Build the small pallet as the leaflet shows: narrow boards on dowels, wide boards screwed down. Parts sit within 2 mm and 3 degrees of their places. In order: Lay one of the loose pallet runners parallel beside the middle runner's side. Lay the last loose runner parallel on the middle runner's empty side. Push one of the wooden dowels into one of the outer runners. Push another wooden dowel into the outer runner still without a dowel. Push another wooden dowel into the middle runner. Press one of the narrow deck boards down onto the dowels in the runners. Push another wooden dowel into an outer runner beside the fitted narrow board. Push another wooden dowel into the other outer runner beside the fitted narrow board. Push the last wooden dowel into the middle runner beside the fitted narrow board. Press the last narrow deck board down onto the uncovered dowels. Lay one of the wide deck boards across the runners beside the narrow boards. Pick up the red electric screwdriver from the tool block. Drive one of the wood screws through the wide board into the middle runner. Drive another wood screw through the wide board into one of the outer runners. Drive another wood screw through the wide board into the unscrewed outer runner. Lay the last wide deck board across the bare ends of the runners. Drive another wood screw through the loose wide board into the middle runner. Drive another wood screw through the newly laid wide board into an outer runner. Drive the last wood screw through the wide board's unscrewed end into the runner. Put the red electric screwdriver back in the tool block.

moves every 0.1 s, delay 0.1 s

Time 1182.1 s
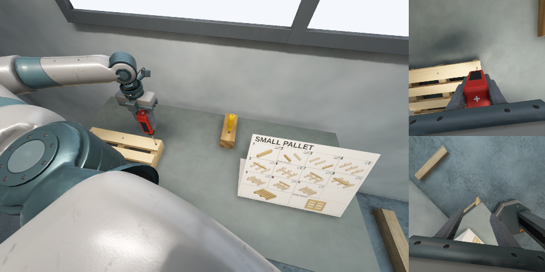C554 R661599226500600500412500452072e639547146 L438631361498600500598502479042e360554330 E537554

L499511500
L499511500
L499512500
hold
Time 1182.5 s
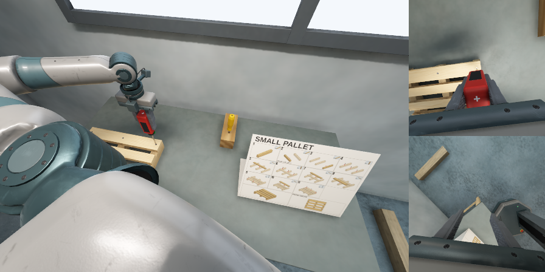C554 R661599226500600500412500452072e639547146 L437631361498600500598502479042e360554330 E537554

hold
L499512500
hold
L499512500
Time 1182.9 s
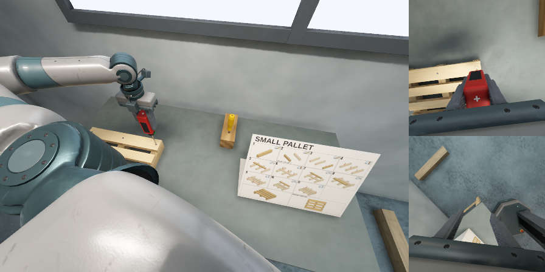C554 R661599226500600500412500452072e639547146 L437632361498600500598502479042e360554330 E537554

hold
L499512500
hold
L498512500
